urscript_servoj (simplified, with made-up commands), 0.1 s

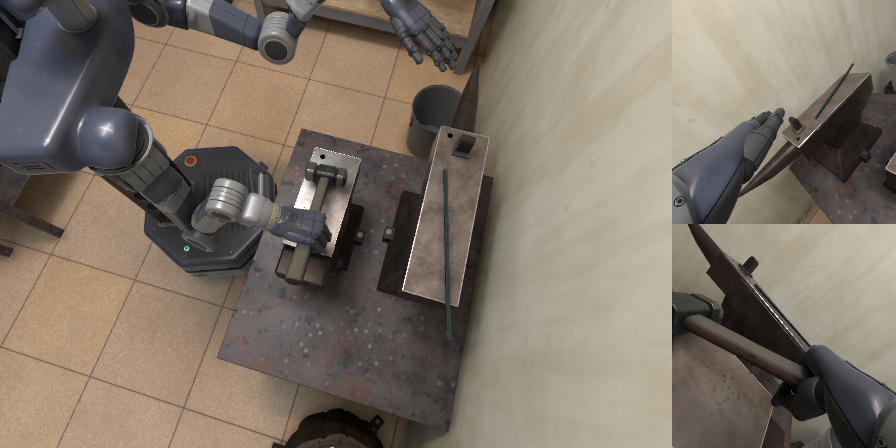R joints 43 18 -17 134 11 -90 -11, 438 -351 803, 35 -23 -91, 91 -13 38, 0, tips 12 49 116, 22 26 113, 6 38 71, -10 35 66, -23 37 64. L joints -13 79 9 58 24 -95 -21, 650 1 951, 8 -27 -96, -72 65 -24, 30, tips 56 -104 75, 27 -143 97, 4 -153 102, -17 -145 97, -40 -123 85. Torso joints 352. Camera 447 -604 1646, 3 32 -95, 100 -8 0
right: servoj([0.7522, 0.3110, -0.2969, 2.3331, 0.1842, -1.5651, -0.1977])
right: rq_move(255)
right: set_thumb([0.012, 0.049, 0.116])
right: set_index([0.022, 0.026, 0.113])
right: set_middle([0.006, 0.038, 0.071])
right: set_ring([-0.010, 0.035, 0.066])
right: set_little([-0.023, 0.037, 0.064])
left: servoj([-0.2190, 1.3702, 0.1520, 1.0146, 0.4166, -1.6516, -0.3723])
left: rq_move(176)
left: set_thumb([0.056, -0.104, 0.075])
left: set_index([0.027, -0.143, 0.097])
left: set_middle([0.004, -0.153, 0.102])
left: set_ring([-0.017, -0.145, 0.097])
left: set_little([-0.040, -0.123, 0.085])
set_torso([0.352])

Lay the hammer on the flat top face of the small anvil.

right: servoj([0.7618, 0.3247, -0.2740, 2.3249, 0.2370, -1.5838, -0.1679])
right: set_thumb([0.018, 0.057, 0.113])
right: set_index([0.024, 0.015, 0.104])
right: set_middle([0.007, 0.038, 0.067])
right: set_ring([-0.009, 0.037, 0.061])
right: set_little([-0.020, 0.038, 0.059])
left: servoj([-0.2190, 1.3685, 0.1522, 1.0186, 0.4169, -1.6531, -0.3718])
left: rq_move(177)
left: set_middle([0.004, -0.153, 0.103])
left: set_ring([-0.017, -0.144, 0.098])
